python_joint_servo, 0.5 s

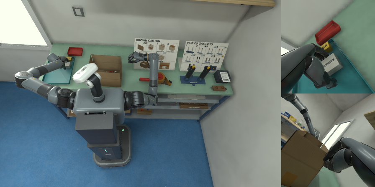R joints 18 30 17 109 104 -90 -47, 524 -194 1027, 13 63 -76, 14 75 65, 0, tips 17 41 123, 24 52 124, 6 50 124, -13 51 121. L joints 64 85 -90 96 66 -30 44, 626 423 847, -4 1 -100, -100 0 4, 62, tips 16 -8 123, 27 -86 125, 6 -86 124, -16 -86 121. Torso joints 622. Base. Camera -379 -156 2044, 49 -10 -86, -5 -100 8
right.servo_j([0.319, 0.518, 0.293, 1.904, 1.812, -1.578, -0.822])
right.gripper.move(0.000)
right.move_thumb(0.017, 0.041, 0.123)
right.move_index(0.024, 0.052, 0.124)
right.move_middle(0.006, 0.050, 0.124)
right.move_ring(-0.013, 0.051, 0.121)
left.servo_j([1.108, 1.478, -1.563, 1.673, 1.160, -0.522, 0.760])
left.gripper.move(0.062)
left.move_thumb(0.016, -0.008, 0.123)
left.move_index(0.027, -0.086, 0.125)
left.move_middle(0.006, -0.086, 0.124)
left.move_ring(-0.016, -0.086, 0.121)
torso.move(0.622)
base.move(0.000, 0.000, 0.000)

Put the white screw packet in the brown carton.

right.move_thumb(0.017, 0.043, 0.123)
right.move_index(0.024, 0.049, 0.124)
right.move_middle(0.006, 0.049, 0.124)
left.servo_j([1.108, 1.478, -1.563, 1.673, 1.162, -0.523, 0.758])
left.gripper.move(0.050)
left.move_thumb(0.016, -0.014, 0.123)
left.move_index(0.027, -0.079, 0.125)
left.move_middle(0.006, -0.079, 0.124)
left.move_ring(-0.016, -0.079, 0.121)
base.move(0.000, 0.000, -0.001)
